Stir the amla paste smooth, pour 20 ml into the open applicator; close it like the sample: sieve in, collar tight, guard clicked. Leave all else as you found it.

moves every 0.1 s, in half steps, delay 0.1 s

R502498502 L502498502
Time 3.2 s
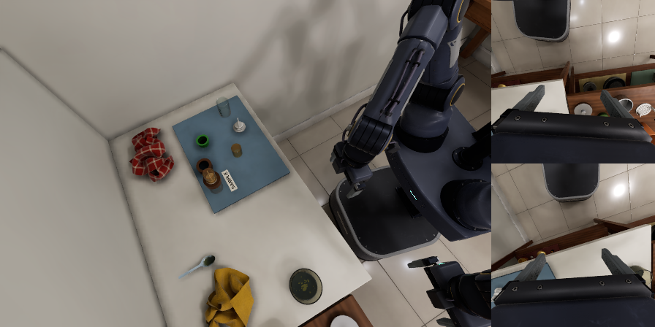C564 R556681320500600500526500403110e595595383 L591677244500600500526500403110e662589261

B501500498
B502500492
B504501483
R500500502 B507502475
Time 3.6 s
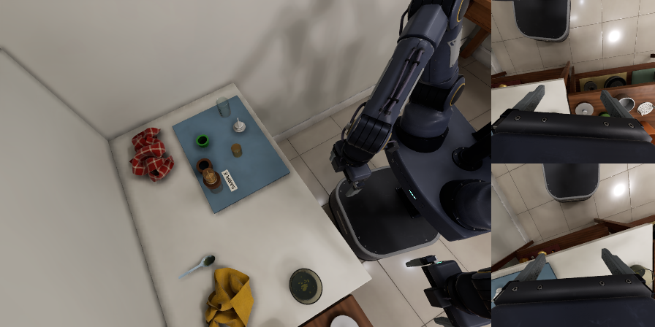C564 R555680322500600500523500403110e595595384 L588677246500600500523500403110e660589260

B509502467
B511502459
B513502451
B515503445
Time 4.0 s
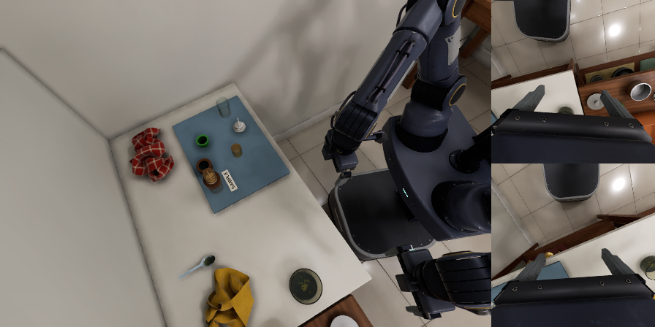C564 R549681331500600500514500401110e596595388 L575677252500600500514500401110e650589260

B517503438
B519503433
B520503427
B521504423
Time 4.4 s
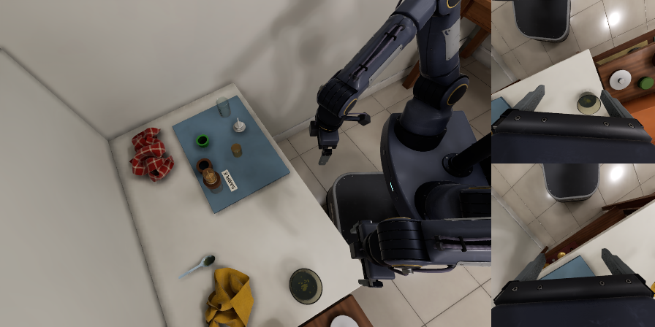C564 R542681350500600500495500400110e598595396 L553677267500600500495500400110e629589261

B521504422
B522503419
B523503417
B523504415
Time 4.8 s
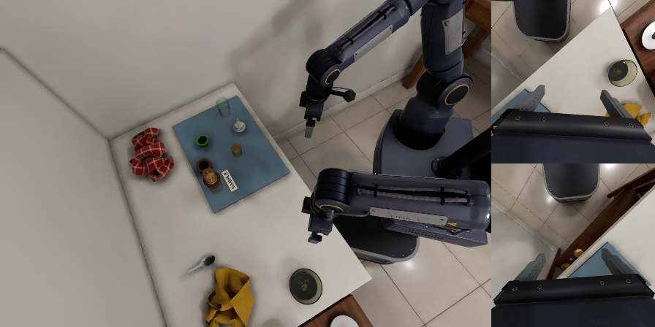C564 R538681379500600500469500405110e605595410 L527677296500600500469500405110e595589271

B523504415
B523503416
B523503418
B522504420
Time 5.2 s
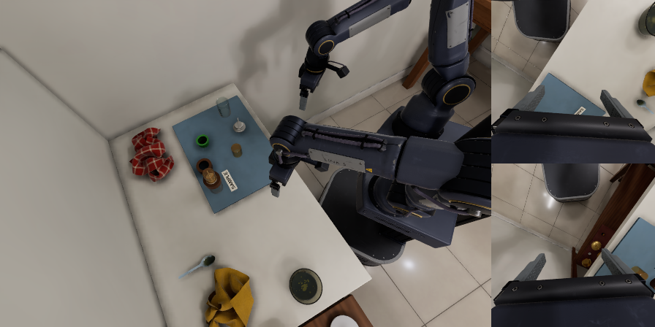C564 R541681402500600500449500414110e612595417 L512677324500600500449500414110e576589282

B520504425
B519503429
B519503431
B518503437
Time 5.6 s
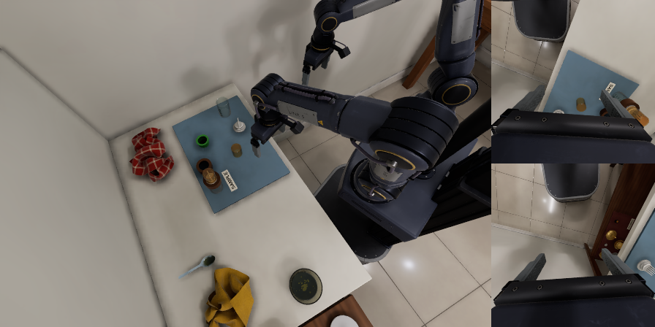C564 R549680424500600500431500428110e621595423 L503677355500600500431500427110e556589300

B515503444
B513502452
B511502459
B509502467
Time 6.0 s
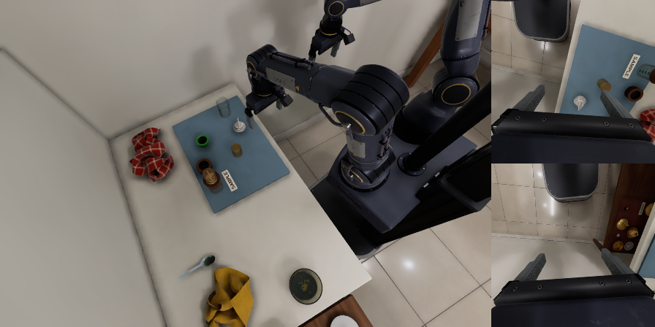C564 R558681441500600500420500440110e631595428 L501677380500600500420500440110e542589320

B507501474
B505501482
B502501491
hold
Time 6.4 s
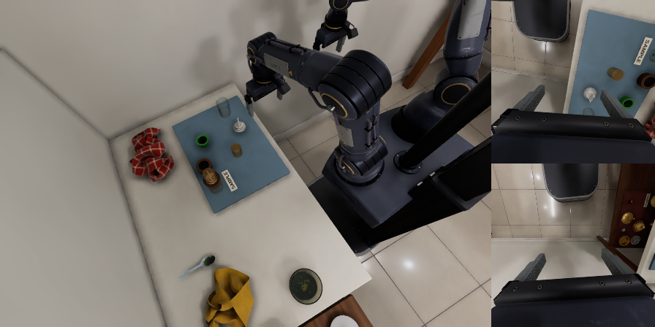C564 R562681446500600500416500445110e634595428 L501677388500600500416500445110e539589326

hold
hold
hold
L496500486500496500460
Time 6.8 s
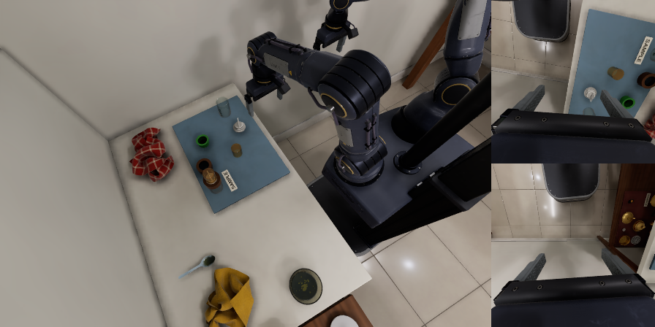C564 R562681446500600500416500445110e633595428 L501677388500600500416500445110e539589326

L485500466500490500460
L473500438500480500460
L461504415500472500500
L450506397500466500500
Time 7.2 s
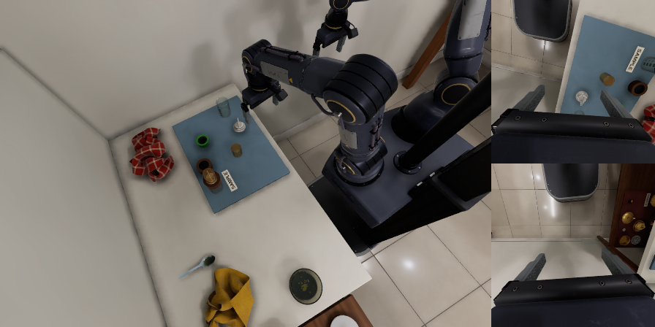C564 R562681446500600500416500445110e633595428 L497677379500600500423500437106e541589323

L446508389500464502460
L446510387500464502460
L446512385498464500462
L446512385498462500500
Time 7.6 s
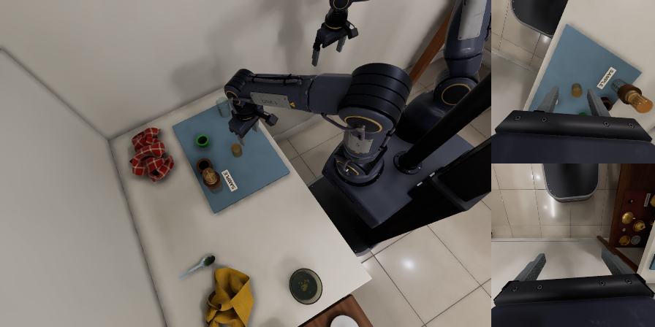C564 R562681446500600500416500445110e633595428 L485680356500600501442501419049e546589317

L446514387500462500500
L446516387500464502500
L444520385498464502500
L446520387498464500500
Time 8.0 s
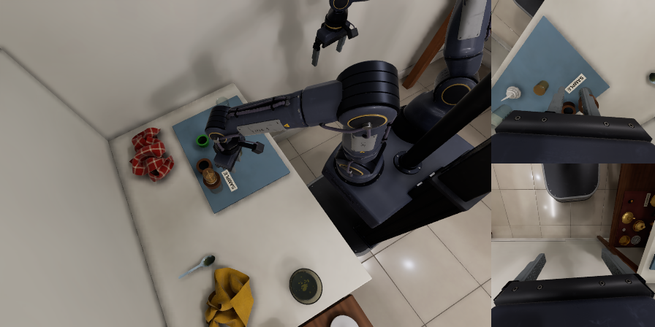C564 R562681446500600500416500445110e633595428 L472684329500600500469500405032e541589320

L446522385500462500500
L448524389500464502500
L448526389498464502500
L446526387498464500500
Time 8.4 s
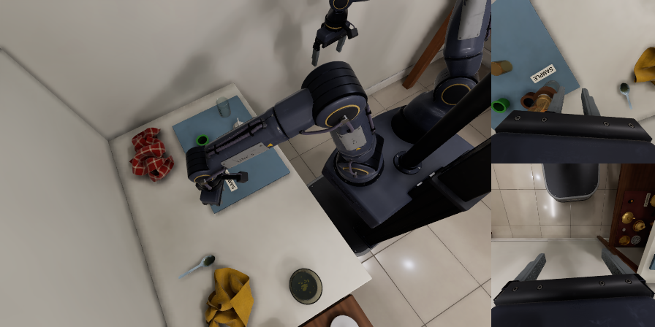C564 R562681446500600500416500445110e633595428 L462688307500600500492500400032e531593324

L446528389500464500500
L448530391500464502500
L448530391498464502500
L448532389498464502500
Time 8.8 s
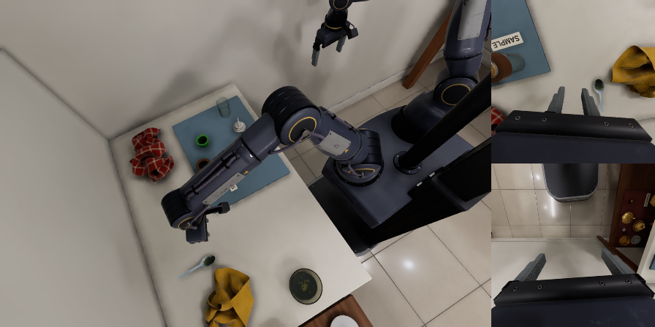C564 R562681446500600500416500445110e634595428 L450695284501600500519500402032e514605323

L450534395500466502500
L457536409500470502500
L465534429500476502500
L479524456500484502500
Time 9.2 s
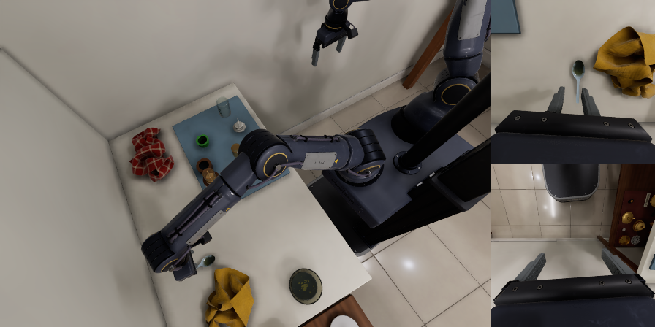C564 R562681445500600500416500445110e634595428 L439704261500600500543500410032e498628310

L492514478
L498506492
hold
hold
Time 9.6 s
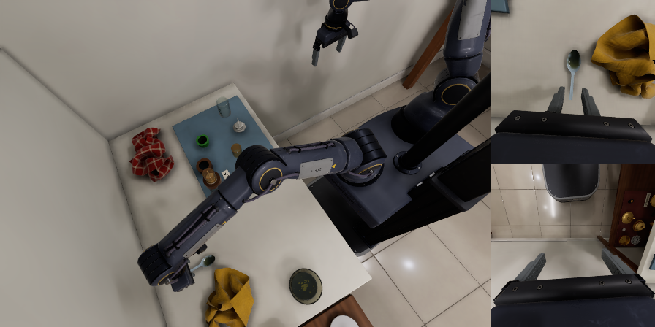C564 R562681446500600500416500445110e634595428 L438706258500600500546500411032e497632307

hold
hold
L502496500
L504494500
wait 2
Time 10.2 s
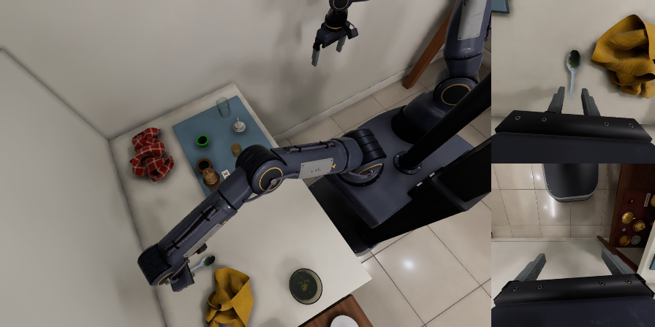C564 R562681446500600500416500445110e634595428 L438705258500600500546500411032e497631307

hold
L498508498500498500500
L494522496
L488540494500498500500
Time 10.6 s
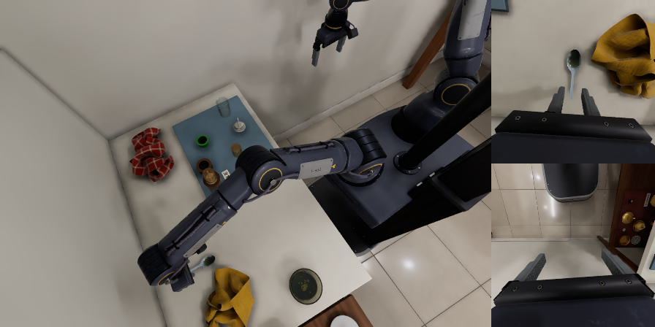C564 R562681446500600500416500445110e634595428 L437708258500600500546500411032e497633307

L484552492
L488550492498498500500
L494540496
L498524498
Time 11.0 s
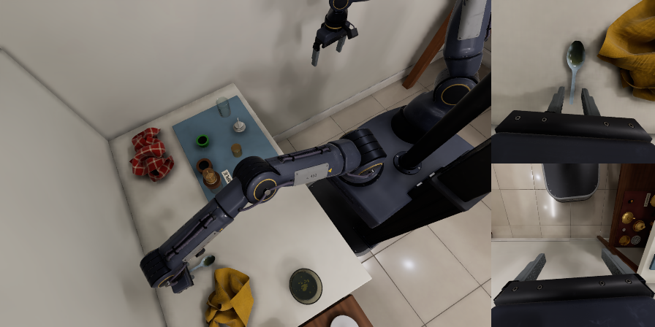C564 R562681446500600500416500445110e634595428 L434718257500600499547499412032e494642304

L502512500
L502504500
hold
hold
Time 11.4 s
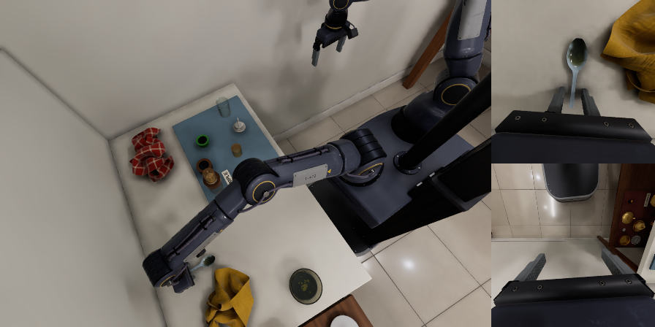C564 R562681446500600500416500445110e634595428 L434720257500600499547499412032e494643304

L502498500500500500474
hold
hold
hold
hold
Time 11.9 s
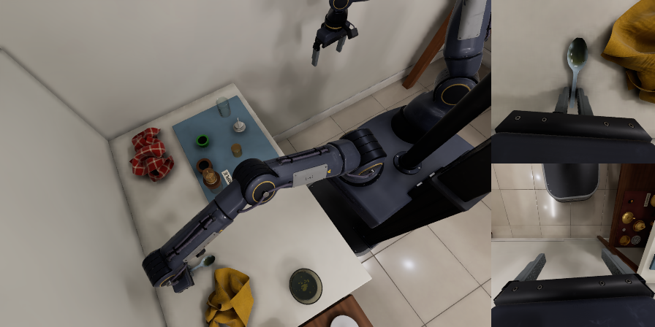C564 R562681446500600500416500445110e634595428 L434720257500600499547499412008e494643304

hold
L504496500500500500497
hold
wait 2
L502492498
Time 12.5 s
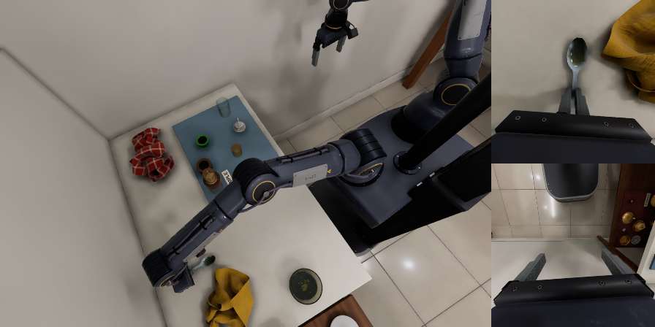C564 R562681446500600500416500445110e634595428 L434720257501600499547499412007e494643304

L504482498
L514466498498500504500
L526450498496500508500
L544434495494502514500
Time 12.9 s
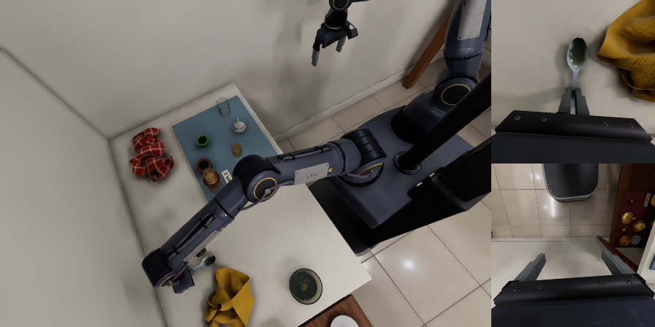C564 R562681446500600500416500445110e634595428 L436714256498600498547499412007e496635306

L562428491490502520500
L578430489488502524500
L594436488486502528500
L602452488484502530500
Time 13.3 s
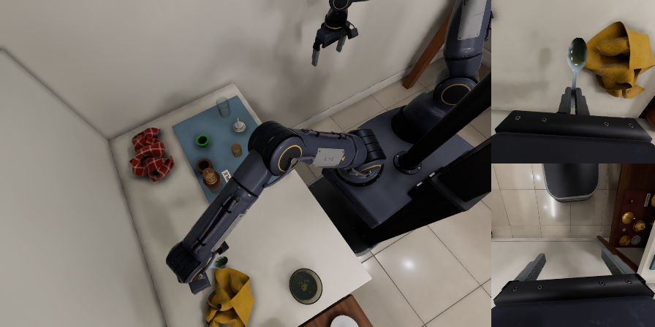C564 R562681446500600500416500445110e634595428 L451700254480597490546500411007e511610313

L608460488483500532500
L612468486483500534500
L612474486485502534500
L606478488484502530500
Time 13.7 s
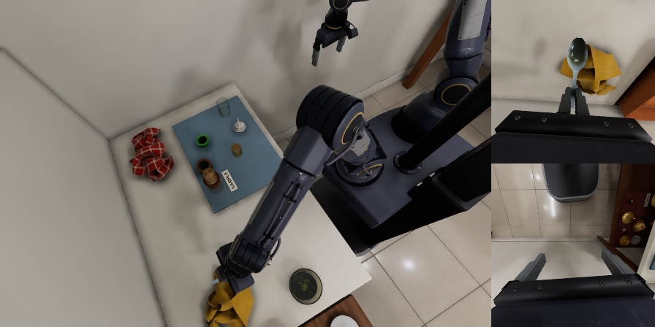C564 R562681446500600500416500445110e633595428 L474692252456587478545501411007e535593315

L596480490486502526500
L594480490486504528500
L598478488486504530500
L600476486485502532500
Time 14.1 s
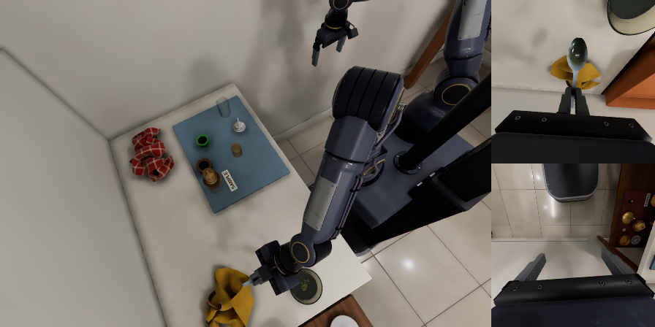C564 R562681446500600500416500445110e633595428 L491689250441576472544501410007e543589318

L606476486483502534500
L606478486483502534500
L596480486485502532500
L580484489486502526500
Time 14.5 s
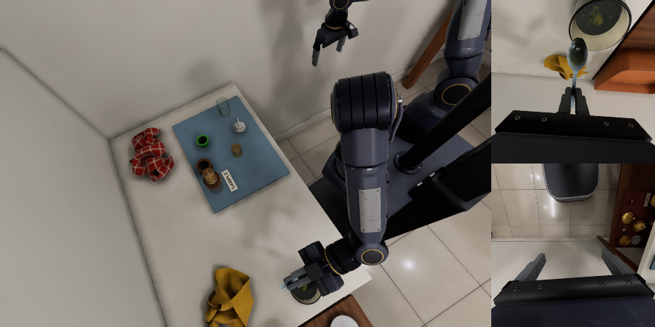C564 R562681446500600500416500445110e633595428 L516684247423553464543501410007e539592313

L556490493492502518500
L534494497496502510500
L516498500498502506500
hold
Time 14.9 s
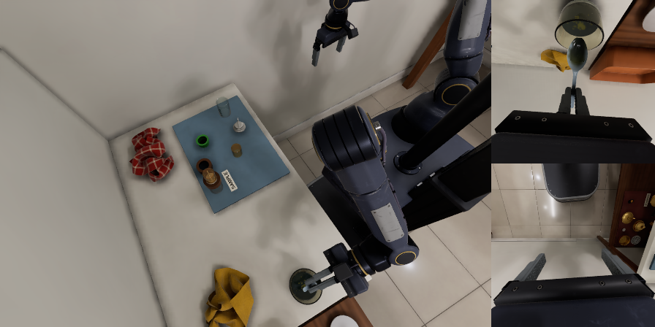C564 R562681446500600500416500445110e633595428 L524682247418544462542500409007e534598303

hold
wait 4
L500500500
hold
L502500500
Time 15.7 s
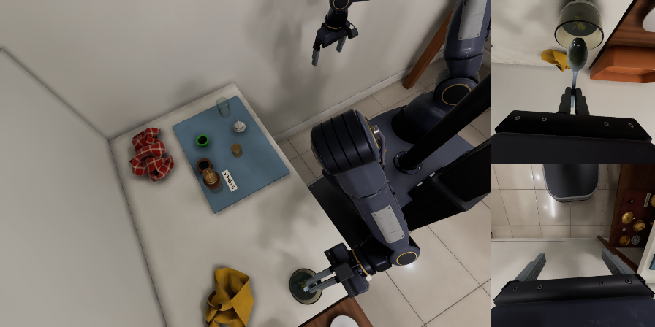C564 R562681446500600500416500445110e633595428 L524682247418544463542500409007e534598303

hold
hold
L500506498
L494514496
L490528492
